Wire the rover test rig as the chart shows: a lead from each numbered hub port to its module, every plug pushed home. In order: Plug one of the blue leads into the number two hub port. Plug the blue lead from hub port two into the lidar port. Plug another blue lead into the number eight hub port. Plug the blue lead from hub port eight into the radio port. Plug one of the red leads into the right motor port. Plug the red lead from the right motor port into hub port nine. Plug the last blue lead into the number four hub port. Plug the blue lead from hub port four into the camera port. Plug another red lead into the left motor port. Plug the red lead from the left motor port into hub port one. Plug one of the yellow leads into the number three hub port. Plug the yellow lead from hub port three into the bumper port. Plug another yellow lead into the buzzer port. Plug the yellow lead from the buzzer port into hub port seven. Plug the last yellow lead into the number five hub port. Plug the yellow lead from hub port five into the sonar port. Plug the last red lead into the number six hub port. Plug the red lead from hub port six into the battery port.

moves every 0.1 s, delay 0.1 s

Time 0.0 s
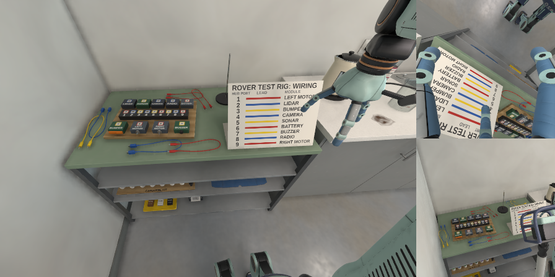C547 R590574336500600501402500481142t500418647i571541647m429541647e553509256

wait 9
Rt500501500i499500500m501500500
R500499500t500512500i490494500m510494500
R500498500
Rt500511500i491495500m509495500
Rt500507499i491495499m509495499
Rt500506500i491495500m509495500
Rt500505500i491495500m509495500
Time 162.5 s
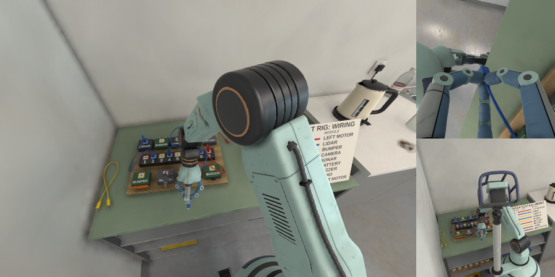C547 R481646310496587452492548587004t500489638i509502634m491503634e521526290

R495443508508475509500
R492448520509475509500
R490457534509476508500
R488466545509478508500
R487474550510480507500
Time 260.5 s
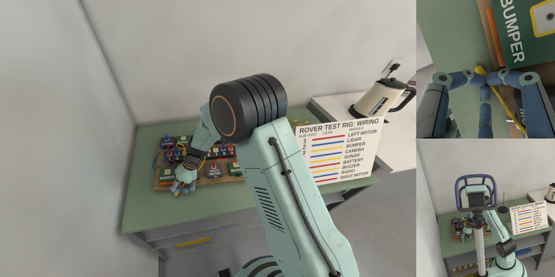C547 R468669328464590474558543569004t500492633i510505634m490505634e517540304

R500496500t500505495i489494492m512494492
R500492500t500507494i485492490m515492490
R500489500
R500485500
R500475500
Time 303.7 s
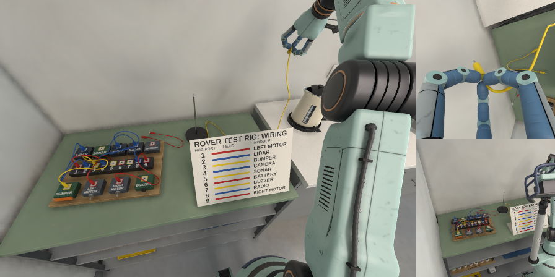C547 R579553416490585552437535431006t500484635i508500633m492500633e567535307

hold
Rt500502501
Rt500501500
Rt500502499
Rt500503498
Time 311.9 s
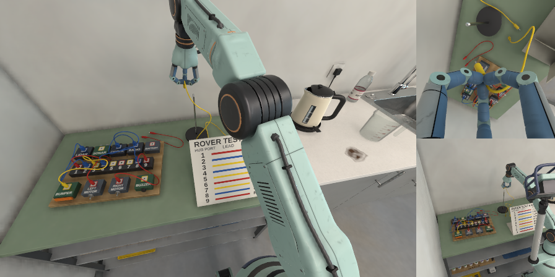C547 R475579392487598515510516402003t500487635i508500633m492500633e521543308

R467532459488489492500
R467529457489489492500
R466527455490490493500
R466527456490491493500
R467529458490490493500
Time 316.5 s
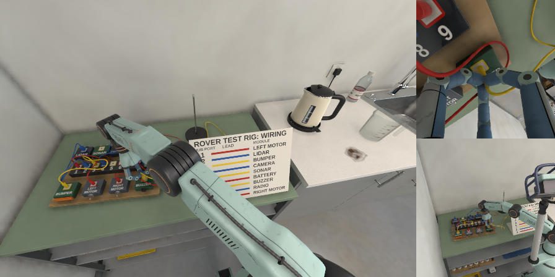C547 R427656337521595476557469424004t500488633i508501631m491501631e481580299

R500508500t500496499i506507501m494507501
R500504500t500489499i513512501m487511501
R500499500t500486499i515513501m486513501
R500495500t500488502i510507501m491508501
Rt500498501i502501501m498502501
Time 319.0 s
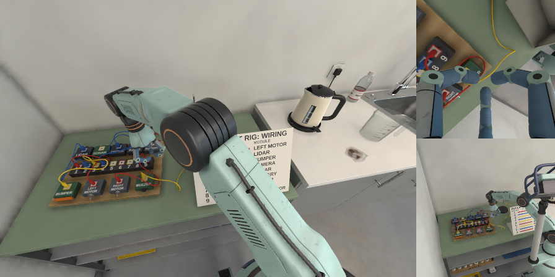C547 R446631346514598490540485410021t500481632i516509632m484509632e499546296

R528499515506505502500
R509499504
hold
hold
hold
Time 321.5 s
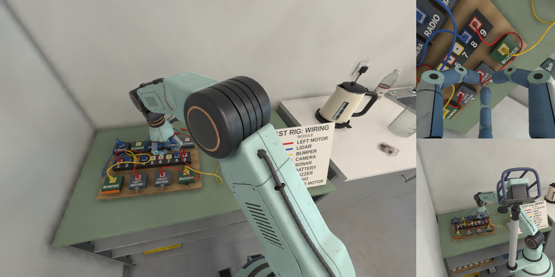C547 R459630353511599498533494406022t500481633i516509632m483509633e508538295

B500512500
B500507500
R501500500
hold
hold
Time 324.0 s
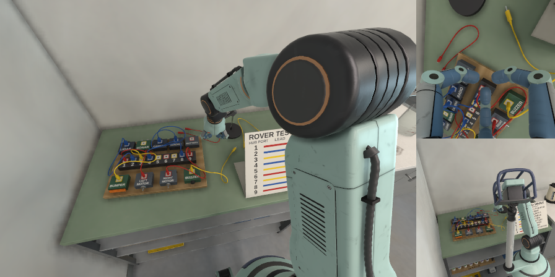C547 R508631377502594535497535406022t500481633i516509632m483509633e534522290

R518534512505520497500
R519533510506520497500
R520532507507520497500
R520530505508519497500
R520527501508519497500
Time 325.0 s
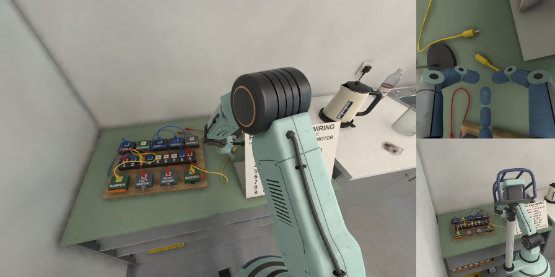C547 R529661380537583541444555439022t500481633i516509632m483509633e526539307

R500500500
R501502501
R506509506
R510516511
R512519513500499499500
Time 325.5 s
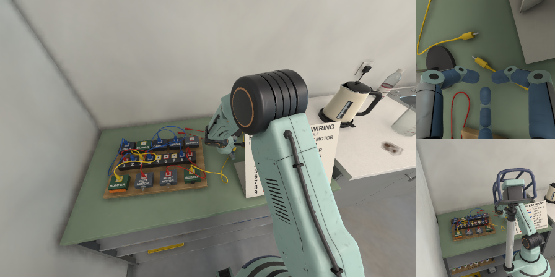C547 R531664382538583541443555439022t500481633i516509632m483509633e526540308

R512519512
R508517508501500500500
R504514504
R501510502
R500507500
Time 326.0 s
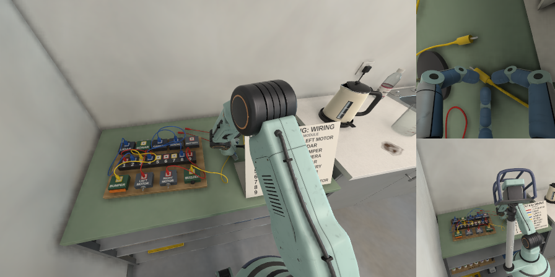C547 R535673386538583541444556439022t500481633i516509632m483509633e527549315

R500503500
Rt500500499
Rm500502500
Ri500502501
Rt500505500i496499501m504499501
R501503500m504499501
R501504500
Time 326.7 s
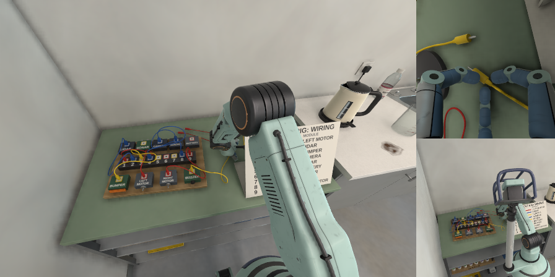C547 R535674386538583541444556439016t500484632i515507633m485507633e527549316

Rt500504500i495498500m505499500
Rt500499500i495498500m505499500
Ri495498500m505498500
Ri495498500m501500500
Ri499500499m502500499
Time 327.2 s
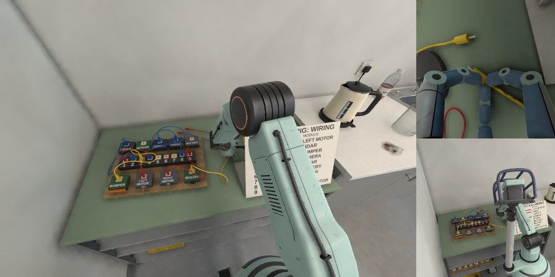C547 R535674386538583542444556439010t500484632i510504633m489505633e527549316

Rt500504498i495498496m506498496
hold
R501502500
R501499500
R501495500t500502500
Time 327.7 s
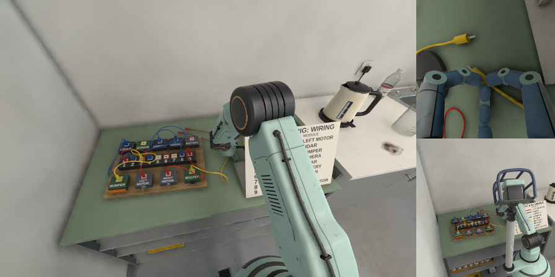C547 R535674386538583542444556439007t500487631i509504632m490504632e527549315

R500489500t500502500i495498497
R500484500i494498496m506498496
R500475500t500503499i493498496m507497496
R500469500i492497495m508497495
R500479499t500503499m509497495
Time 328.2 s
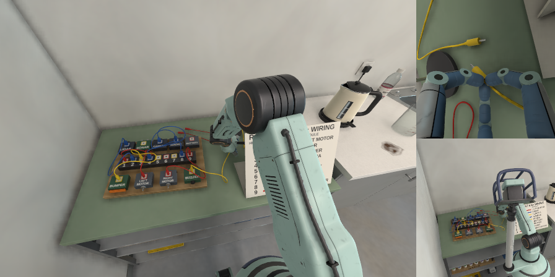C547 R535662386538583542444556439005t500489631i509503632m490504633e529542310

R500493499i491497494
Rt500503499
Ri491497494m509497494
hold
hold
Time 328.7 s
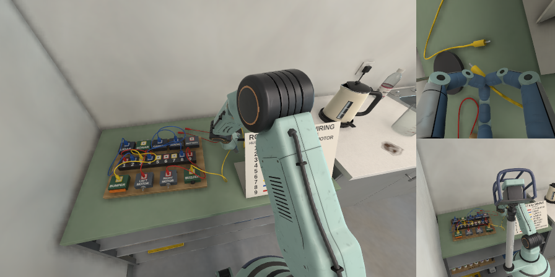C547 R535661386538583542444556439002t500491630i509502632m491503632e529540309

hold
Rt500495506
Ri493498496m507498496
Rt500494507
Rt500493506
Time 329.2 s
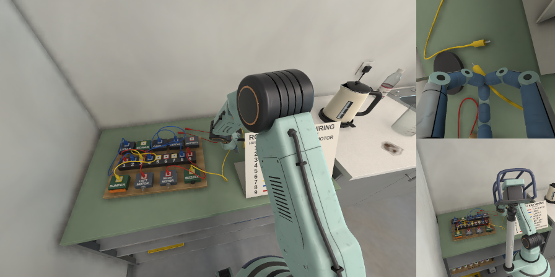C547 R535661386538583542444556439004t500489633i509502633m491502633e529540309

Rt500492506i492499495
Rt500493505
hold
hold
hold
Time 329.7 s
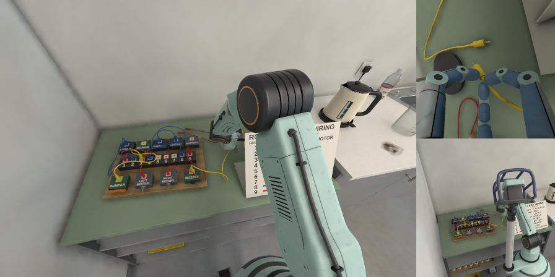C547 R535661386538583542444556439009t500481640i508501632m491502632e529540309

hold
hold
hold
hold
hold
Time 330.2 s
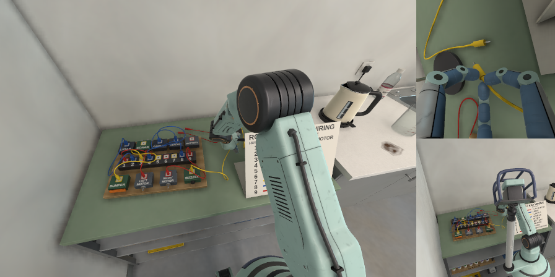C547 R535661386538583542444556439009t500481640i508501632m491502632e529540309

hold
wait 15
R476492491500504493500
R455484480499507488500
R457482464498507487500
R473482450497507489500
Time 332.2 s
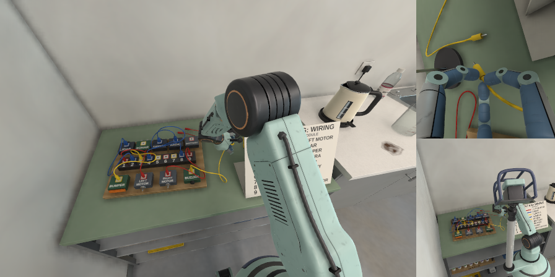C547 R526657382547579539446561441009t500481640i508501632m491502632e522541307

R491484444496506492500
R503487441495505494500
R509490440495504495500
R514492441494504496500
R525494444493504496500
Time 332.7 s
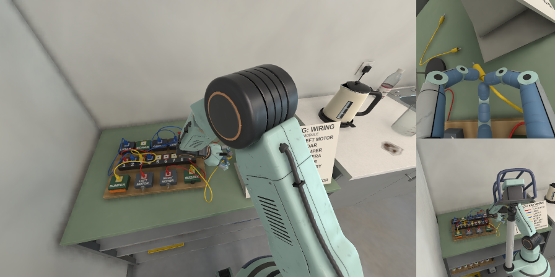C547 R522649348562573528450564442009t500481640i508501632m491502632e516530292

R535493451493505498500
R540485460492505500500
R536474469491505502500
R512460485490504504500
R487449501490502506500
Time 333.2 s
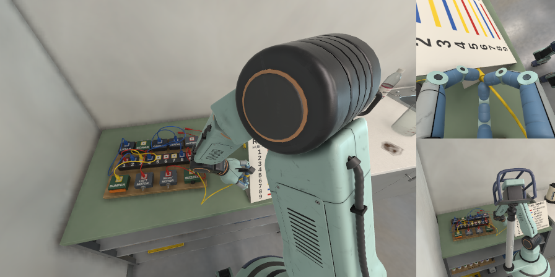C547 R539640326563576513446556437008t500481640i508501632m491502632e530517279

R469451513490500509500
R461457519489499511500
R456464524488498512500
R453470527488497512500
R450475529489497513500
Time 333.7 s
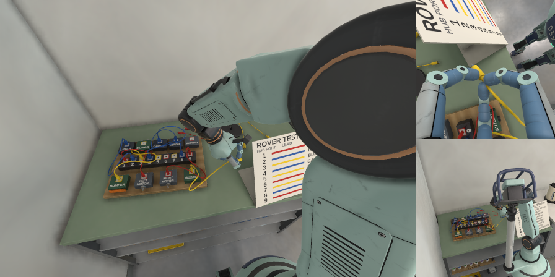C547 R520616334547588498439531427008t500481640i508501632m491502632e532516277

R449479530489497515500
R449484530488496516500
R447489532488495516500
R447498533488495517500
R449507532488495518500
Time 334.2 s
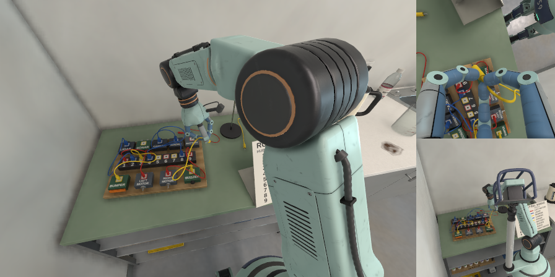C547 R491607350523595480441497419008t500481640i508501632m491502632e521529294

R452521531487495518500
R457535528488495517500
R463545524489496517500
R467549521490496517500
R470550517492496517500
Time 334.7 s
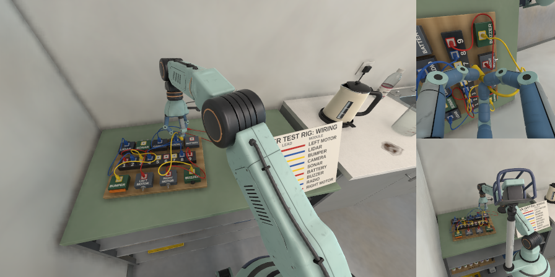C547 R468620363498592461454465419008t500481640i508501632m491502632e512555313

R473552514493497517500
R483544508496499512500
R494535503
R499522501
R499517501500500501500
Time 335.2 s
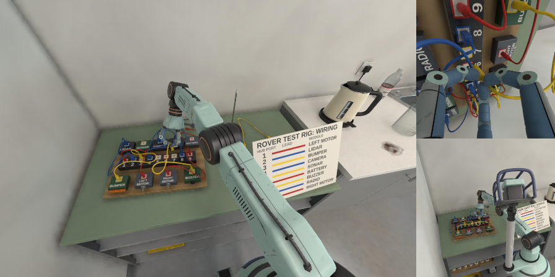C547 R457644369481585451467448421008t500481640i508501632m491502632e509585322

R499510501
R500504500
hold
hold
R500503500501498498500
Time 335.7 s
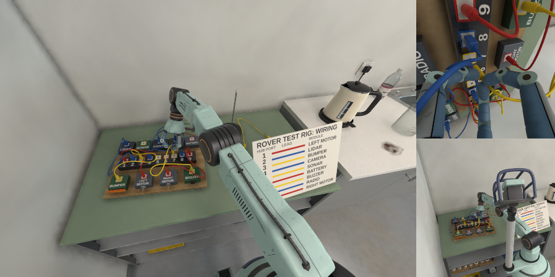C547 R456648369480585451468447421008t500481640i508501632m491502632e509587323

R500505499501497497500
R500506499501498498500
R500504500
R500504500
R500505500
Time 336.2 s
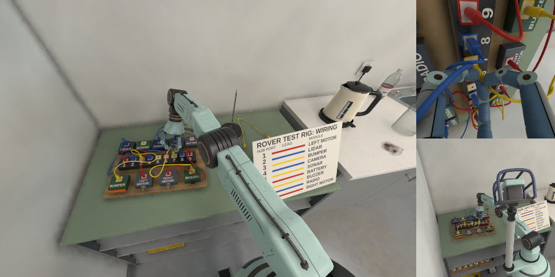C547 R457651369484586452469450420008t500481640i508501632m491502632e508590323

R499506502
R499507504501500500500
hold
Rt500506497i495499497
hold
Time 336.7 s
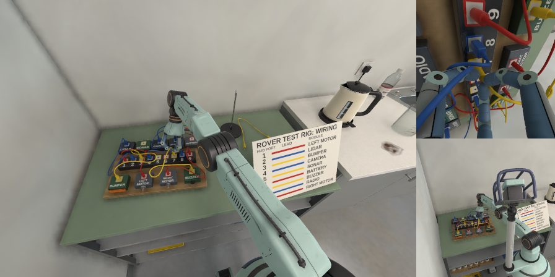C547 R456653370484587453469450419008t500481640i508501632m491502632e508594323

hold
Rt500504497
Rt500505497
Rt500505497i495499497
R499502500503500499500
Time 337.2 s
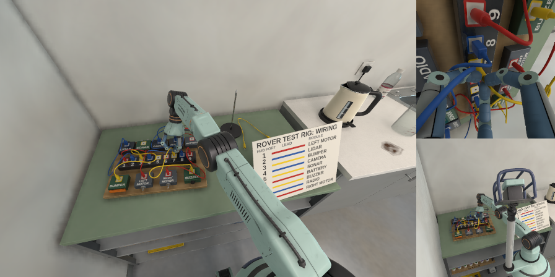C547 R456653370484587453469450419006t500485637i508502632m492503632e508594323

R499502500508500498500
R500501499511499496500
R500501499511499495500
R500502500509500496500
R500504501
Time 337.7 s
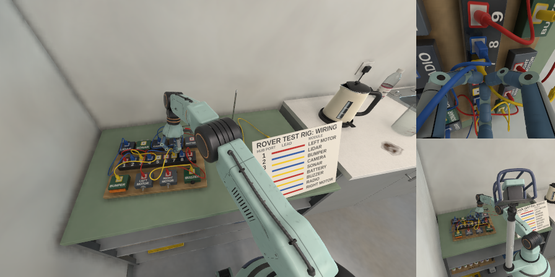C547 R456653370490594467467465412005t500487636i509503632m492503632e506573318

R500506501t500499500
R500508501500500500500i495499498
R500510500t500498499
R500510500t500498499
R500511500t500499499
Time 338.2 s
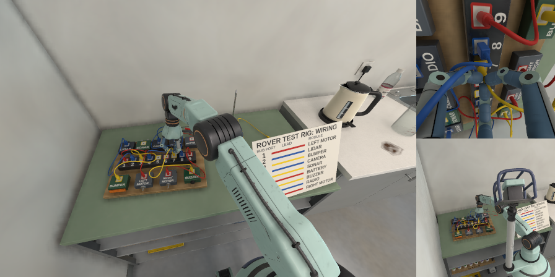C547 R456655370490595469466468411005t500486636i510502632m492503631e506573318

R500511500t500501499m504499499
R501511500
hold
hold
R500507501
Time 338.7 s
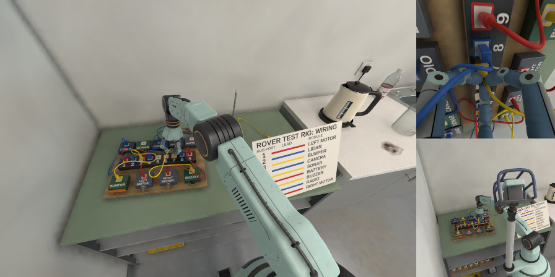C547 R456657370490595470466468411006t500486634i509503631m492503631e506573318

hold
Rt500496499i506506502m493506502
R500503500t500490499i511510502m487509502
R500500500t500489498i513511502m485510502
R500496501t500491499i508506501m490506501
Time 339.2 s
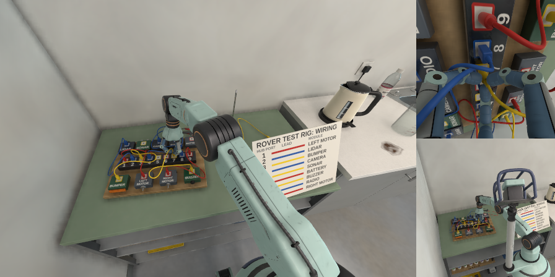C547 R456657370490595469466468411014t500483633i513507632m488507632e506574318

Rt500495499i502501500m498501500
R501497500m502499500
R500495500i498498500m503498500
R501489502t500500501
R502483504t500501501
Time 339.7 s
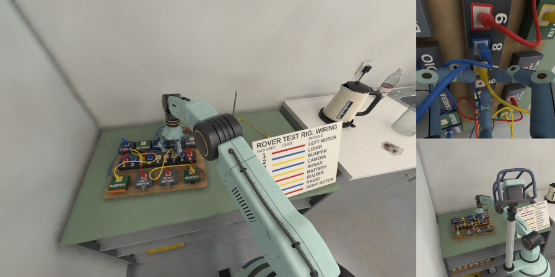C547 R456655370490595469466468412031t500475631i519512633m480512633e506573318

R503474507t500502501
R504469510t500502501
R503479507t500502501
Rt500502500
hold
